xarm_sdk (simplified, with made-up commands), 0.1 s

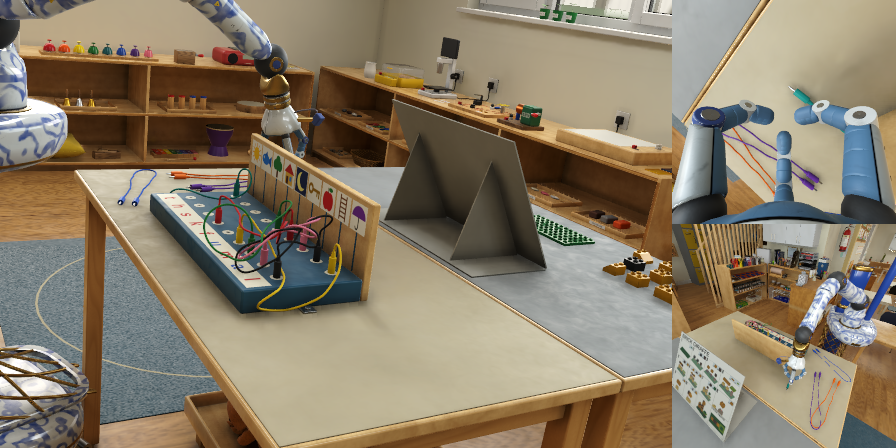R 595 -338 823, 30 -4 -95, -95 4 -30, 26, tips 0 -21 133, 18 11 132, -18 11 133. Base. Camera -654 -1544 1244, 73 61 -30, 66 -74 12
arm.set_servo_cartesian([595.5, -337.6, 823.3, -162.7, -1.5, -92.9])
arm.set_gripper_position(156)
arm.move_thumb(0.0, -20.9, 132.8)
arm.move_index(18.4, 10.7, 132.5)
arm.move_middle(-18.1, 10.6, 132.6)
base.move(0.0, 0.0, 0.0)

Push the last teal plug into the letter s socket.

arm.set_servo_cartesian([592.6, -338.0, 802.7, -162.8, -0.1, -96.4])
arm.set_gripper_position(157)
arm.move_index(18.2, 10.7, 132.1)
arm.move_middle(-18.7, 10.5, 132.3)
base.move(0.1, 0.0, 0.0)
